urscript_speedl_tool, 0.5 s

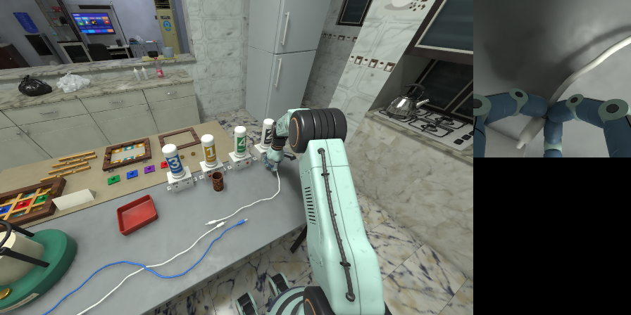R 200 647 606, 0 100 0, -85 0 -52, 2, tips 0 -14 133, 2 3 133, -8 6 132. Base. Camera 678, 0 68 73, 100 0 0

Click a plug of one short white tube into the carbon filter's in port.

speedl(in_tool([-0.059, -0.010, -0.002, 0.00, 0.00, -0.05]), a=5)
rq_move(255)
set_thumb([0.000, 0.000, 0.000])
set_index([0.000, 0.000, 0.000])
set_middle([0.000, 0.000, 0.000])
set_base([0.000, 0.000, 0.000])
